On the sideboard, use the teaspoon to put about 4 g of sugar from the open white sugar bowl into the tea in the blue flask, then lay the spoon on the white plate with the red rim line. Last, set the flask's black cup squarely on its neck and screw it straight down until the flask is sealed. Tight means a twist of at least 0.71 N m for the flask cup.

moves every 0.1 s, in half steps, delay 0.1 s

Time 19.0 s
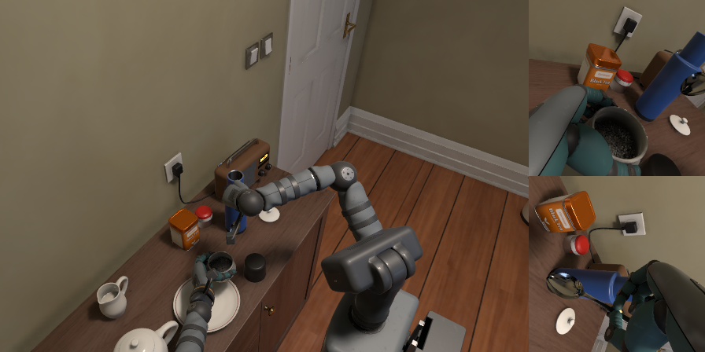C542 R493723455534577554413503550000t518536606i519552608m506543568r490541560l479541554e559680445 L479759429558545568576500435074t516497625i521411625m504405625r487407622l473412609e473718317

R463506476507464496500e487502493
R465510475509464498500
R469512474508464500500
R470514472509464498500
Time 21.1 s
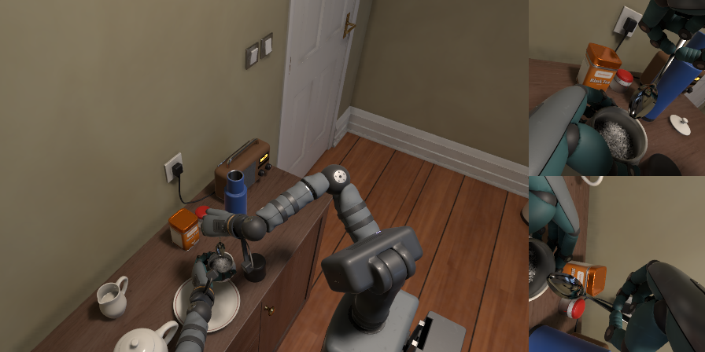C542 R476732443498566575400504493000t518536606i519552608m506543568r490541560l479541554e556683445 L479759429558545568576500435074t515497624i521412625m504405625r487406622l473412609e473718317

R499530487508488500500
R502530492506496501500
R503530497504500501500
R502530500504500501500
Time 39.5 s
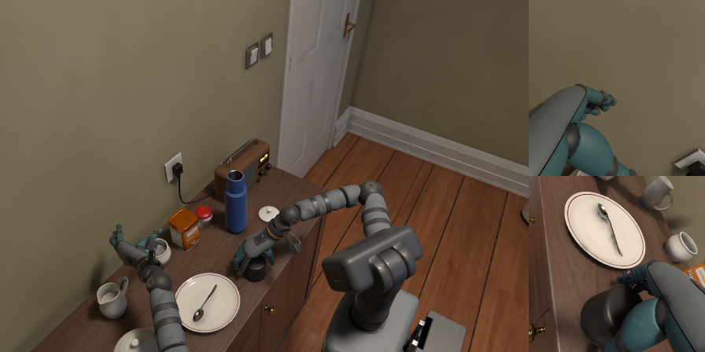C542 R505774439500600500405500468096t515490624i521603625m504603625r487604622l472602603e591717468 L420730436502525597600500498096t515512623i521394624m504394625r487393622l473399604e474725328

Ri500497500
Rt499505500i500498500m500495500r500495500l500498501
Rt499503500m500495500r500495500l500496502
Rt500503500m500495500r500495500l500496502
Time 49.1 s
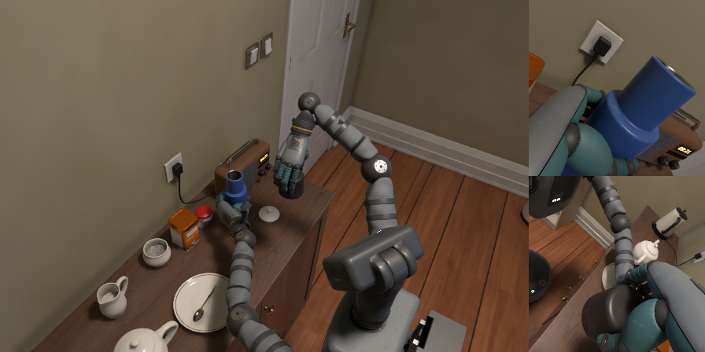C542 R530701464500600500460500408064t515511625i521590628m504591626r487588622l472590609e584681454 L487748490532526591594500467060t517489624i520415625m504414625r487412622l472412610e498737371

hold
hold
R487500501500514500500 L505492489500500500500t500447481l501500500
R473500508500530500500e490512508 L511484482500500502500
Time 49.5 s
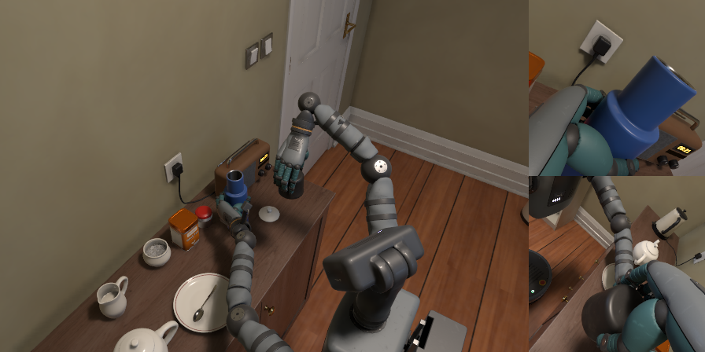C542 R529701464500600500456500410064t515511625i521590628m504591626r487588622l472590609e584681454 L488748489532526591594500467060t517489624i520415625m504414625r487412622l472412610e497737371

R464500512500538500500e485518511 L518482476500500502500
R462498511500538500500e479516509 L525484473501500504500
R458498512502536500500e472514505 L525492473
R453500515501536502500e468512502 L520500476499502504500
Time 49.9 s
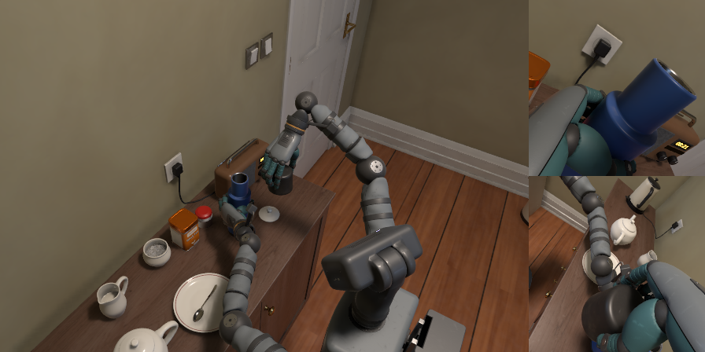C542 R520702468501600500433501426064t515511625i521590628m504591626r487588622l472590609e580684456 L492746485530527591595502468060t514489624i520415625m504413625r487411622l472410609e494739366

R451504517500536502500e465510500 L515506483
R448506518500536500500 L509508490
R446508519502536500500 L506504493
R446508519502538500500
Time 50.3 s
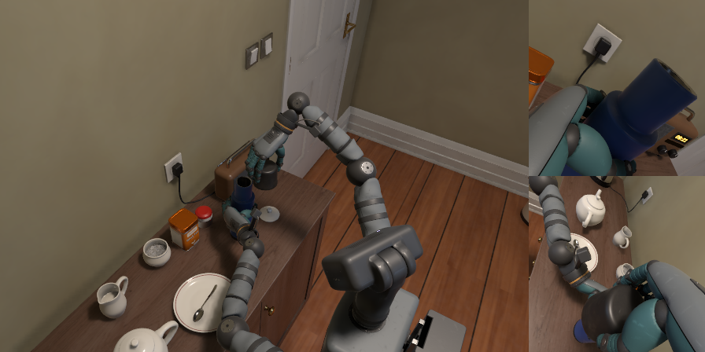C542 R508703473501600500415500447064t515511625i521590628m504591626r487588622l472590609e573685455 L493748483531528591594503467060t514489624i520415625m504413625r488411622l473410609e493741365

R446510519502538500500t503548485i498482500
R446512519500536500500
R448514518500532502500 Lt504447481i500530494l499502501
R455514514501526502500
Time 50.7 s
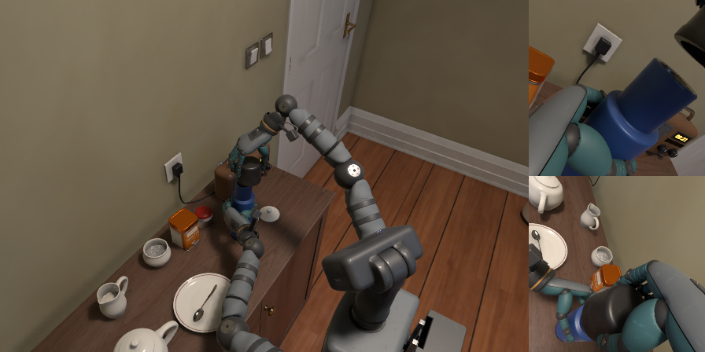C542 R496706478501600499404500472064t515511625i521590628m504591626r487588622l472590609e564686452 L494748483531528591594503467060t514489624i521415625m504413625r488411622l473410609e493741365

R476506506502516500500
R496500499
hold
hold
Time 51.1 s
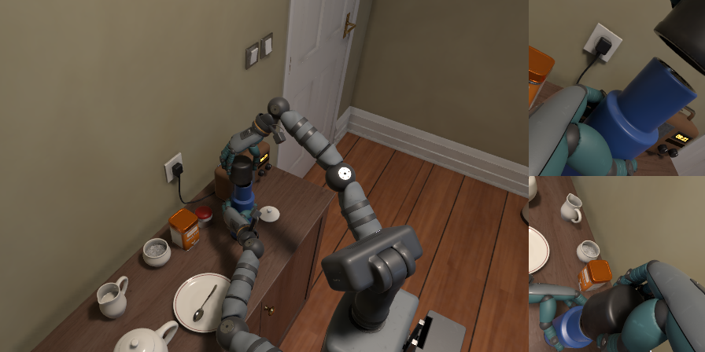C542 R492706480501600500402501479064t515511625i521590628m504591626r487588622l472590609e561686451 L494748483531528591594503467060t515489624i521415625m504413625r488411622l472410609e493741365

hold
hold
hold
hold
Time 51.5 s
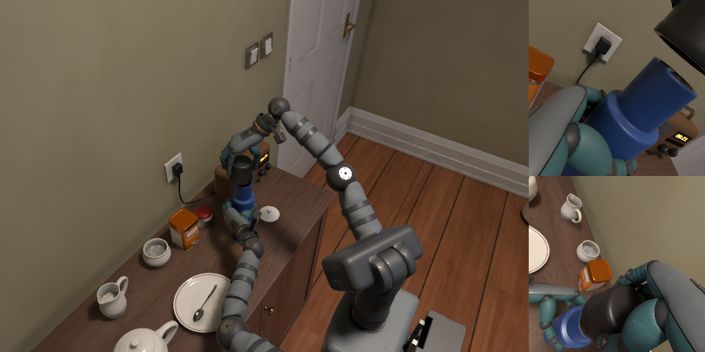C542 R492706480501600500402500479064t515511625i521590628m504591626r487588622l472590609e561686451 L494748483531528591594503467060t515489624i521415625m504413625r488411622l472410609e493741365

hold
hold
hold
R504506493502500500500 L497500497501500496500
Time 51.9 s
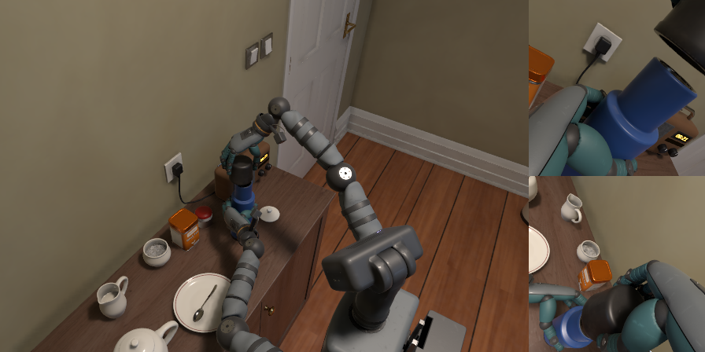C542 R492706480501600500402500479064t515511625i521590628m504591626r487588622l472590609e561686451 L494748483531528591594503467060t515489624i521415625m504413625r488411622l472410609e493741365

R502512490504500501500 L495500497501500494500
R502516490506500501500 L497500497
R502516490
R502524492502500500500
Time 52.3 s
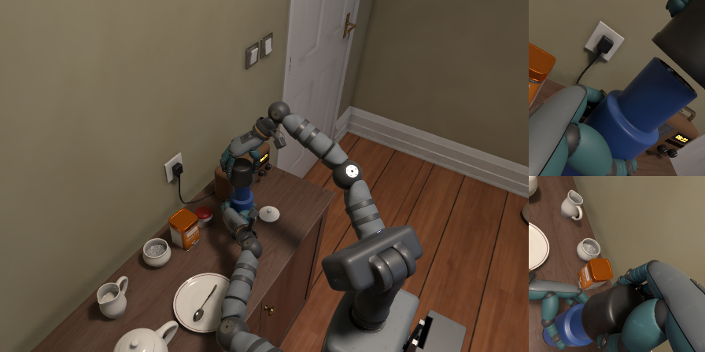C542 R492710479500600503402501479064t515511625i521590628m504591626r487588622l472590609e567686454 L493748483532527591594501467060t515489624i521415625m504413625r488411622l472410609e493741365

R501532494
R503536497t504548485r500492500
R502550499
R501564502t505549484i499479500m500478497r501493500
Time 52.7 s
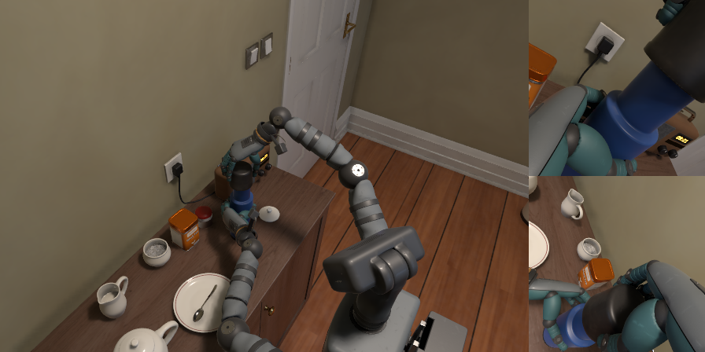C542 R492712478498600504402499479064t514511625i521590628m504591626r487587622l472590609e570687456 L493748482531527591594501467060t515489624i521415625m504413625r488411622l472410609e493741365

R501576504r501497500 L502500500499500498500
R502570509
R503574511
R501536504m501479497r501495500 L498500500r499507500l501503501
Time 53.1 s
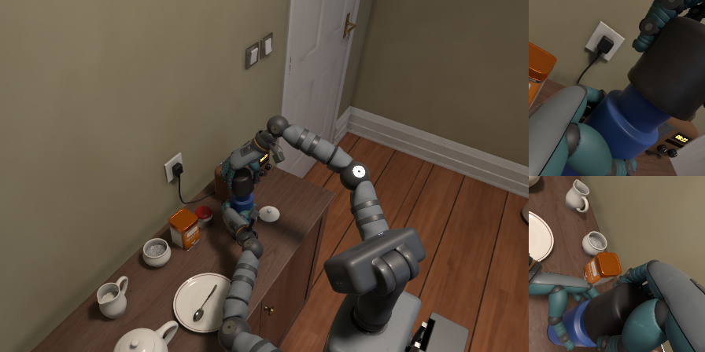C542 R492720478500600504402501479065t514509625i521589627m503590625r487587622l472590609e571690457 L492748483532527591594500467060t516489624i521415625m504413625r488411622l472410609e493741365

R509522498498500500500
R507514498497500497500
R502508499495500497500r500498500
hold
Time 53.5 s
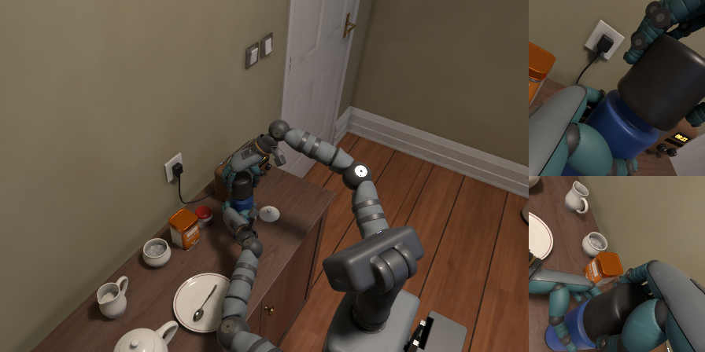C542 R492723479497600500402498478065t515509625i521588627m503590625r487586622l472590609e574693460 L493748483532527591594500467060t516489624i521415625m504413625r487411622l473411609e493740365

R503506497499502496500
hold
Rt503551484i499480500
hold
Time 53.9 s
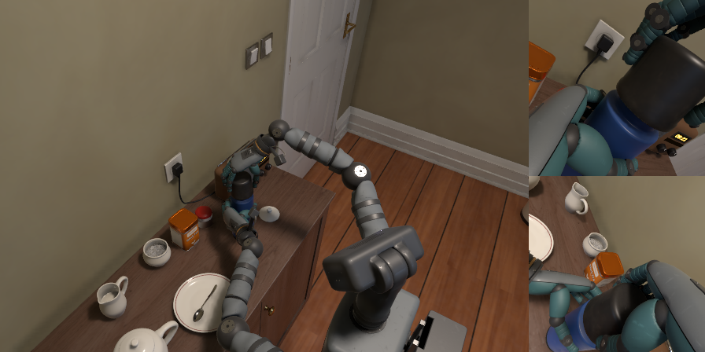C542 R492724479498600500402498479065t515509625i521589627m503590625r487587622l472590609e574693460 L493748483532527591594500467060t516489624i521415625m504413625r487411622l473411609e493740365

hold
hold
hold
Lt500448481i500531495r501507499l500501500
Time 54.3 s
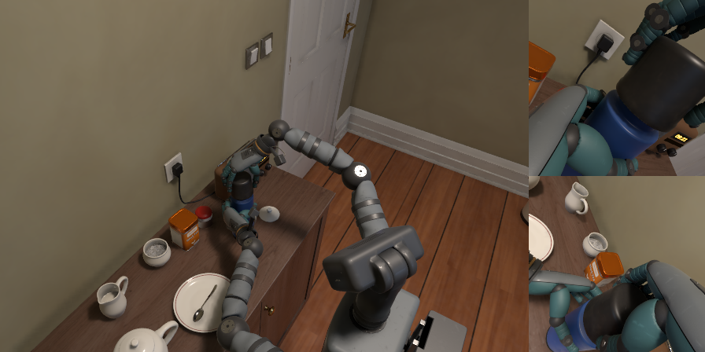C542 R492724479498600500402498479065t515509625i521588627m503590625r487587622l472590609e574693460 L493748483532527591594500467060t517489624i521415625m504413625r487411622l473411609e493740365

Rt502551484r501497500
R503504497502500500500
R505504495503500505500
R508502494504500507500
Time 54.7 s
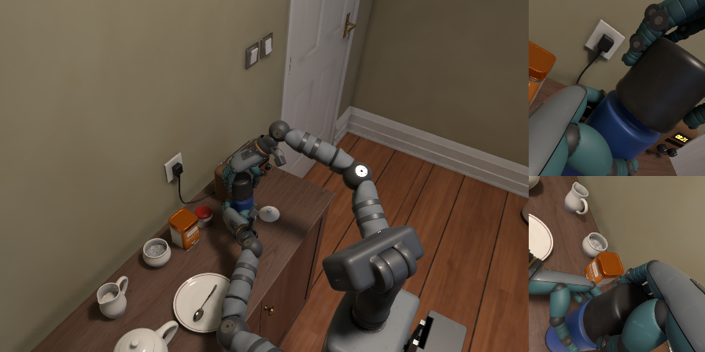C542 R492724479496600501402496479065t514509625i521588627m503590625r487587622l472590609e576693460 L493748483532527591594499467060t516489624i521415625m504414625r488412621l473412609e493740365

R506498493506500510500r501496500 Lr500508500
R503498495
R501502494
R501506494500500500500
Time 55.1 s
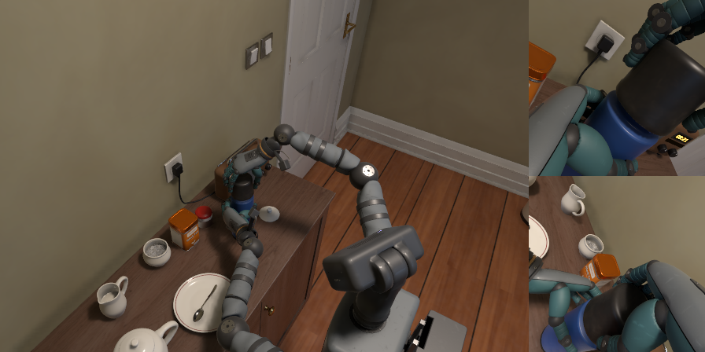C542 R493725478491600504403492479065t514509625i521588627m503590625r487587622l472590609e580694461 L493748483532527591594500467060t516490624i522416625m504414625r488412622l473412609e493740365

R501506496
hold
R503502497
hold
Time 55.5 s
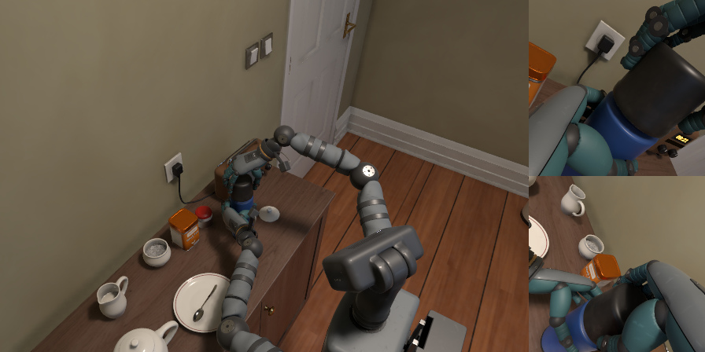C542 R493725478490599503403491479065t514509625i521588627m503590625r487587622l472590609e580694462 L493748483532527591594500467060t516490624i522416625m504414625r488412622l473412609e493740365

hold
hold
hold
hold
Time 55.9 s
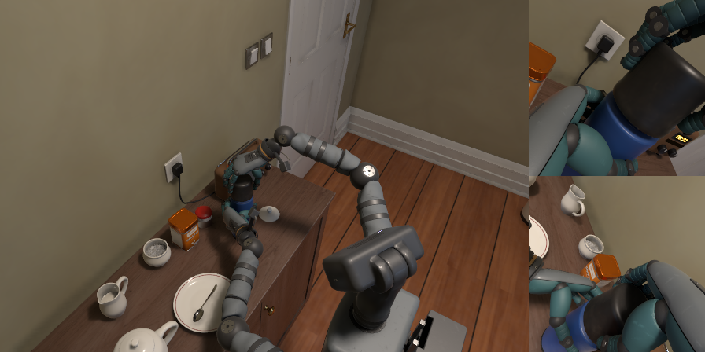C542 R493725478490599503403491479065t514509625i521588627m503590625r487587622l472590609e580694462 L493748483532527591594500467060t516490624i522416625m504414625r488412622l473412609e493741365

R501502496500516498500e505490495 Lt499447481l500499500
R499504496500534498500
R499504496500540498500t503551484m502479497r501494499
R499506496500538498500e507492496
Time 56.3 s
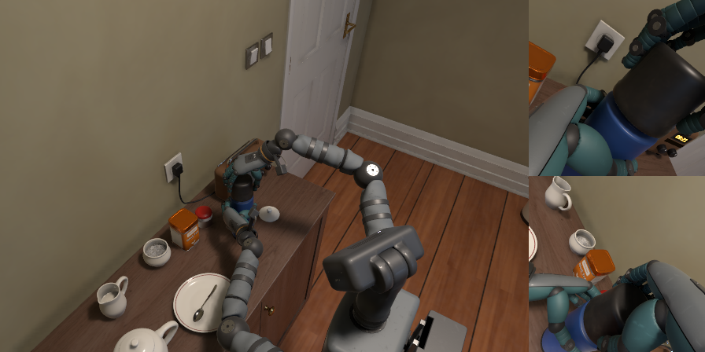C542 R492725478491599505400491498065t513509625i521588627m503590625r487587622l472590609e583692461 L493748483532527591594500467060t515489624i522416625m504414625r488412622l473410609e493741365

R499506496500538498500i499481500r501495500
R499504498501540496500m501479497r500497500e497494497
R497504497501540496500
R497506497500540498500r500494500e488496497
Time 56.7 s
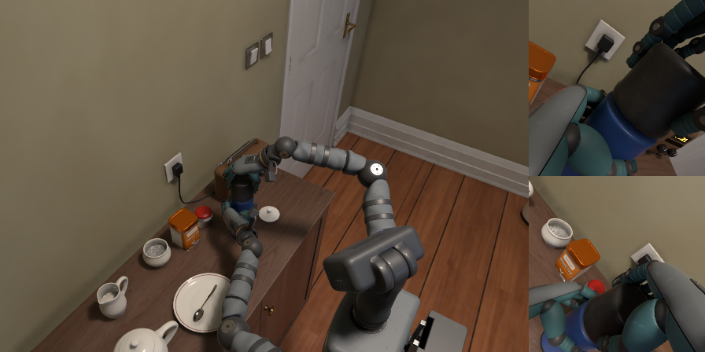C542 R492726478493599508404491526065t512509625i522588628m504590625r487587622l472590609e584690460 L493748483532527591594499467060t515489624i522416625m504414625r488412622l473410609e493740365

R499504498499540498500
R500504500499540498500
R499506498501540496500e477492492
R499506498501540496500
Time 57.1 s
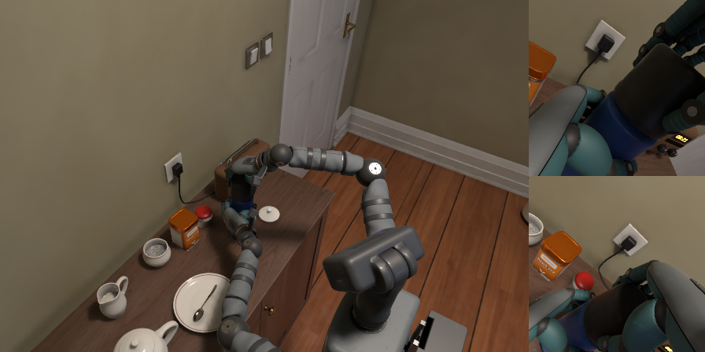C542 R491726478495599510414490550065t512509625i522588628m504590625r487587622l472590609e582688459 L493748483532527591594499467060t515489624i522416625m504414625r488412622l473410609e493740365

R498504500499540498500
R500504500499540498500
R500506500499540498500t505551484
R500506500499540498500e462494486
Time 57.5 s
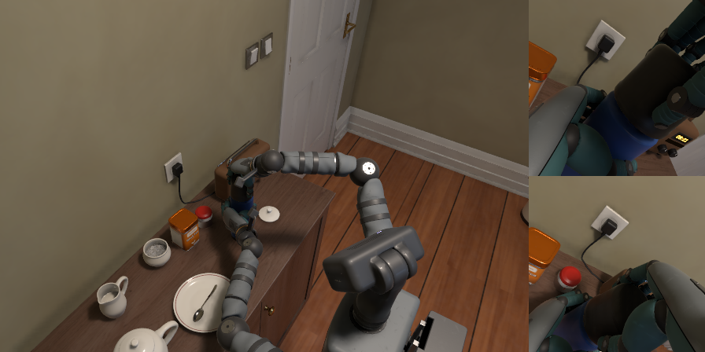C542 R491726478498599511432491573065t513509625i522588628m504590625r487587622l472590609e577685456 L493748483532527591594499467060t515489624i522416625m504414625r488411622l473410609e493740365

R500506500499540498500e459502490
R500506500499538498500
R500506500499540498500
R502506500499540498500
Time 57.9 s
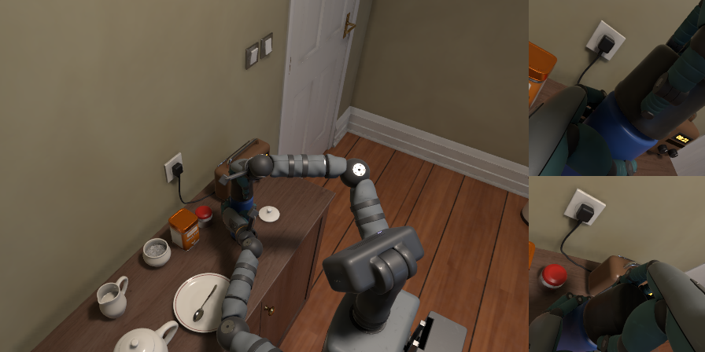C542 R490726479501599511459491591065t513509625i522588628m504590625r487587622l472590609e568684452 L493748483532527591594500467060t514489624i522416625m504414625r488411622l473410609e493740365

R502506500500540498500
R502506500500540498500
R502506500499540498500m500479497r501496500
R502506500499540498500
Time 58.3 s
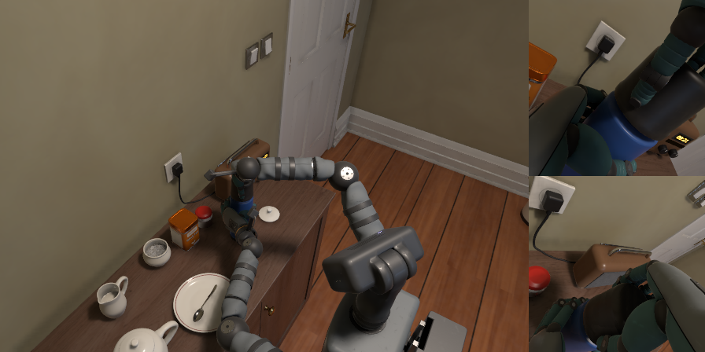C542 R490726479504599510487491599065t514509625i522588628m504590625r487587622l472590609e559683448 L493748482532527591594500467060t514489624i522416625m504414625r488411622l473410609e493740365

R502506500499540498500
R502506500500540498500r501494499 Lt503447481r500508500
R502506500500540498500
R504506501498538500500
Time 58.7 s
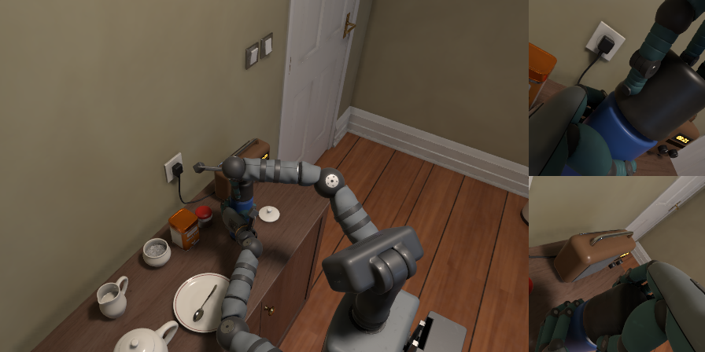C542 R489726480508599508517491598065t514509625i522588628m504590625r488587622l472590609e549686442 L492748483532527591594500467060t514489624i522416625m504414625r488411622l473410609e493740365

R504506501500538500500r500497500
R504506501500538498500
R504506499500524498500
hold
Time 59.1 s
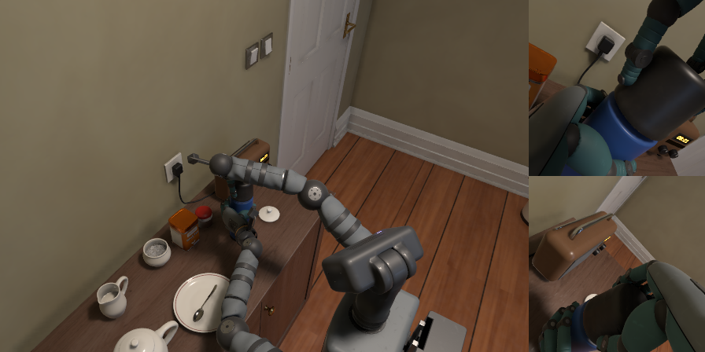C542 R489726481509599506539491592065t514509625i522588627m503590625r487587622l472590609e541690437 L492748483532527591594500467060t514489624i522416625m504414625r488411622l473410609e493740365

Rr501495500
hold
Rt502540491i499486501m500484499r501497500
R505506497498498500500t500514499i500495500m500495500r500499500 Lt504447481r500508500l498502501
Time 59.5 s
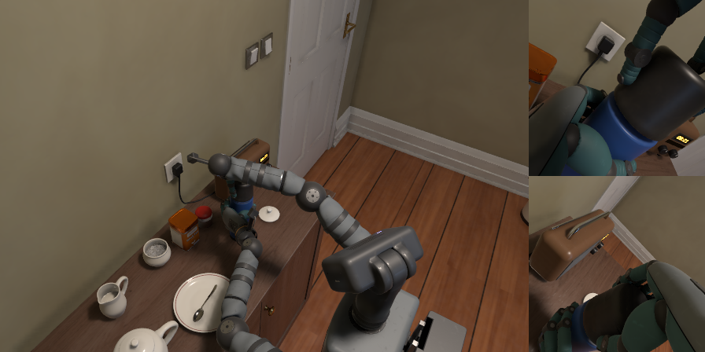C542 R489726481509599506540491591065t514509625i522588628m503590625r488587622l472590609e540691436 L492748483532527591594500467060t514489624i522416625m505414625r488411622l473410609e493740365

R505506497498496500500t500499500i500501500m500501500r500501500
R505506497500494498500t500499500r500502500l500502500
R505504497500494500500t499499500i500502501m500502500r500503500l500503499
R503502497500494500500t499499500i500502501m500503500r500503500l500503499
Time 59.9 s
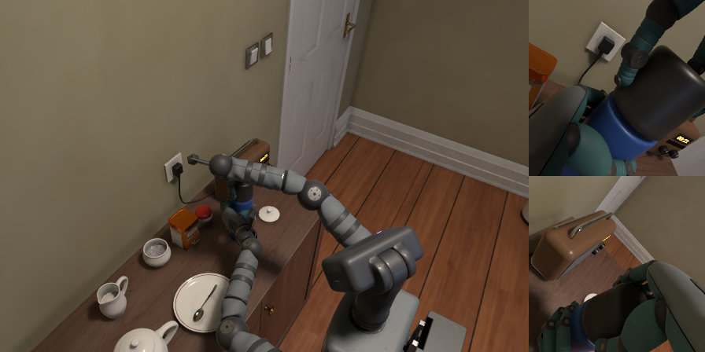C542 R490726481509599506536491593072t515505625i522592628m503591625r487589622l472591609e542690438 L492748482531527591595500467060t514489624i522416625m505414625r488411622l472410609e493740365

R505500497500492502500t499497499i500506499m500506500r500506500l500505498e509492504
R511496497491486510500t500490499i499509498m500510500r500510500l500508496e534478521
R517490498485476517500t499487499i499512497m501509500r500509500l500507497 Lt505447481l501501500
R513492497488446514500t500491500i498513496m501504500r500504500l500504498
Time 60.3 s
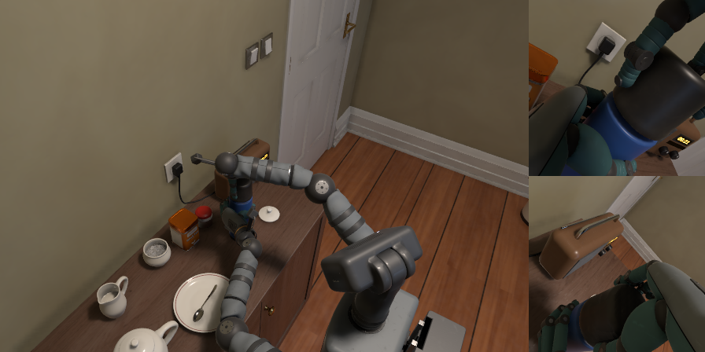C542 R491726481504600503529496596086t515498624i522598627m503600625r487597622l473596607e546687440 L492748482531527591595500468060t515489624i522416625m505414625r488411622l472410609e493740365

R506496493497416505500t500499500i499506498m501499500l499502499
R502498490500400502500t501504501i500501500m500497500
R502498490500396500500m500497500e579518546
R502498492500396500500e567528539
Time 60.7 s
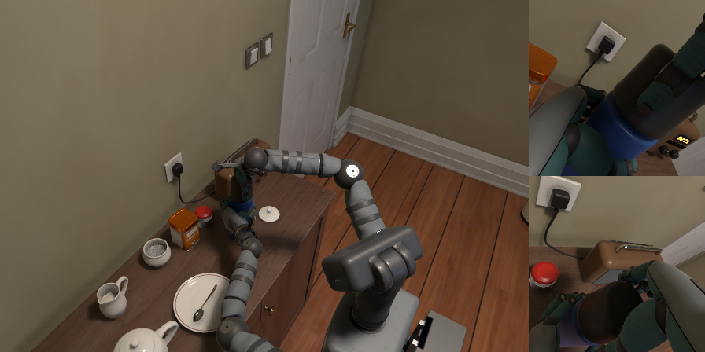C542 R492725480500600500466500594094t515494624i521607624m504600625r487599622l472599605e566685452 L492748483531527591595500467060t516489624i522416625m505414625r488411622l473410609e493740365

R503498495500394500500e551538535
R503500495500398500500i500499501
R503500495502402500500i500498501
R503498497502404500500i500497501e485552519
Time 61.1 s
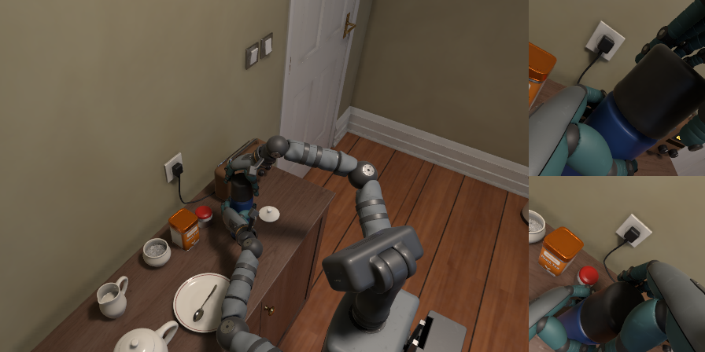C542 R492725479500600500406500534092t515495625i521605625m504599625r487599622l472599605e579694461 L493748483532527591594500467060t516489624i522416625m505414625r488411622l473411609e493741365

R505498497502404500500i500496501e455554514
R505502497502410500500i500496501e436544501
R505502497502420500500i500496500
R503500495500444500500
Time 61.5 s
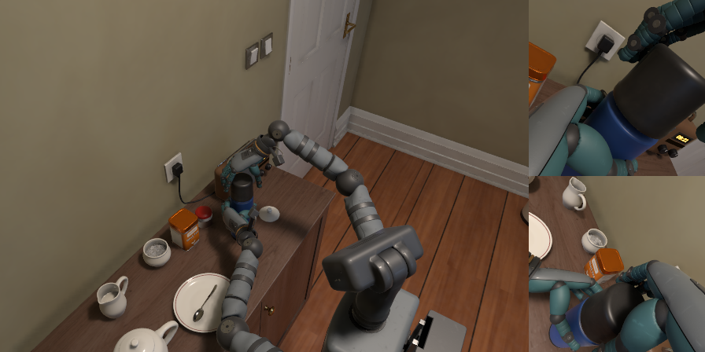C542 R493725480500600500405500468089t515495625i521599626m504599625r487599622l472599605e568703462 L493748483532527591594500467060t516489624i522416625m505414625r488411622l473411609e493741365

R503498495502474500500
R503500497502494500500
R503498497
hold
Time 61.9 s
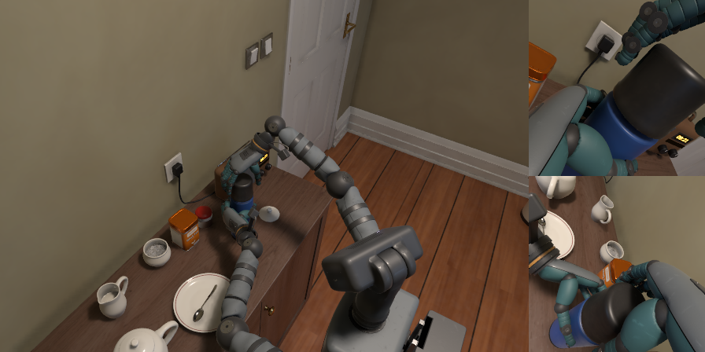C542 R493725480499600500410499457089t515495625i521598625m504599625r487599622l472599605e564702460 L493748483532527591594500467060t516489624i522416625m505414625r488411622l473411609e493741365

hold
hold
R501500496
hold
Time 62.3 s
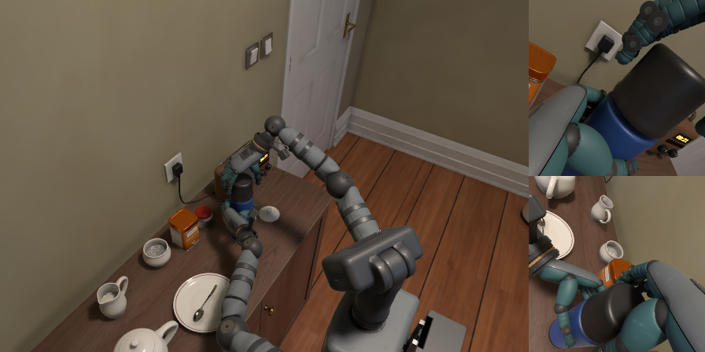C542 R493725480499600500409499457089t515495625i521598625m504599625r487599622l472599605e564702460 L493748483532527591594500467060t516489624i522416625m505414625r488411622l473411609e493741365

hold
hold
R501498496500502500500t500504500i500495500m500495500r500496500
R501498494500506500500
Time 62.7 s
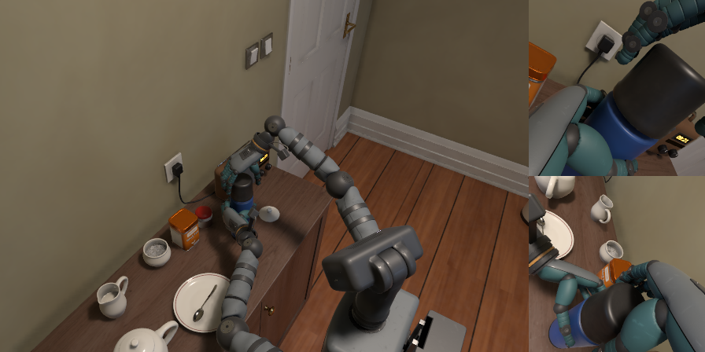C542 R492725480499600500409499458086t515496625i521597625m504598625r487598622l472599605e564702460 L493748483532527591594500467060t516489624i522416625m505414625r488411622l473411609e493741365

R501500494500508500500t500504500i500495500m500495500r500496500
R503500497500506500500t500504500i500495500m500495500r500496500
R503500497500506500500t500504500i500495500m500495500r500496500
R501498494500506500500i500495500m500495500r500496500l500503499
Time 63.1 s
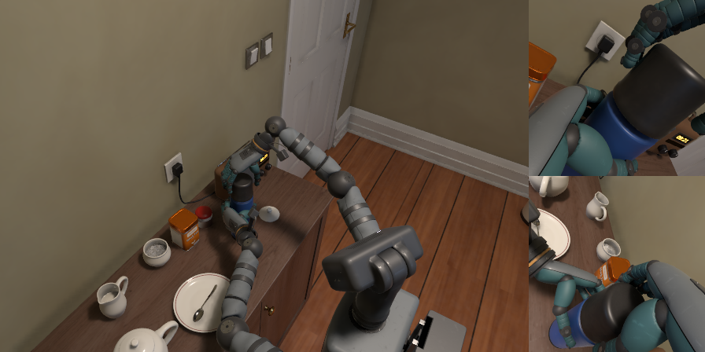C542 R492725480499600500407499462075t515501625i521591625m504592625r487593622l472599605e565702461 L493748483532527591594500467060t516489624i522416625m505414625r488411622l473411609e493741365

R503498495500506500500t500503500i500501500m500495500r500496500l500503498
R503500497502508500500t500503500m500501500r500496500 Lt502447481i498530494l501500500
R503500497502520500500t500503500m500501500r500496500
R501500496500536500500t500503500r500496500
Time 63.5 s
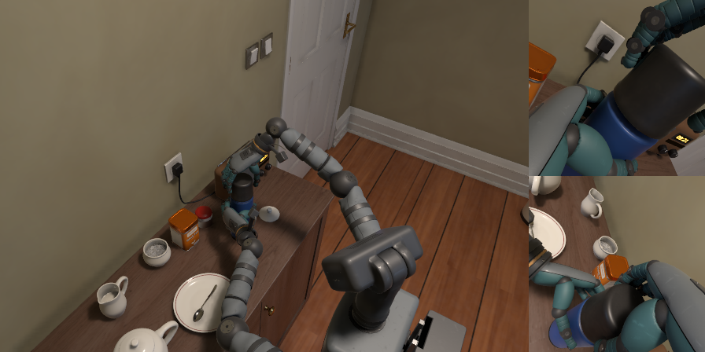C542 R492725479499600500405500468071t515505625i521591625m504591625r488588622l473599605e567703462 L493748483532527591594500467060t515489624i521415625m504414625r488411622l473410609e493741365

R501500496500556500500t500503500r500495500
R499500498500574500500t500499500m499500500r500495500
R499500496498582500500t501515499i500491500m500495499r500501500l500498501
R497498495498582500500t502532495i500481500m500490499r500501500l500497502e510478494
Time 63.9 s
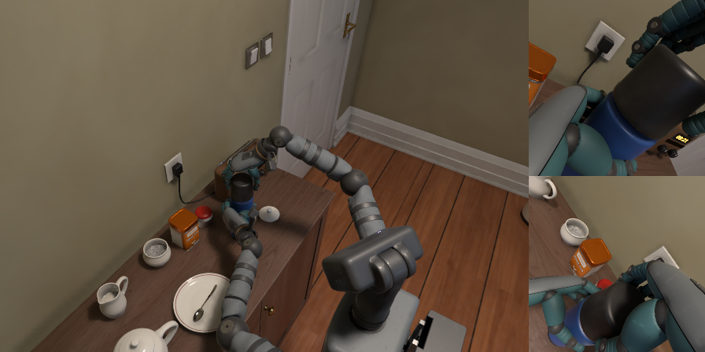C542 R492725479500600500402500522069t515507625i521591625m504591625r487584622l473598606e576702464 L493748483532527591594500467060t515489624i521415625m504414625r487411622l473410609e493741365

R499498498500582500500t504545489i499474498m500487498r500500499l500496502
R499498498500582502500m500486498r500495499
R498498500500582502500t504545488i498471497m500483498r500494499
R498498501500584500500r500494500l500498501
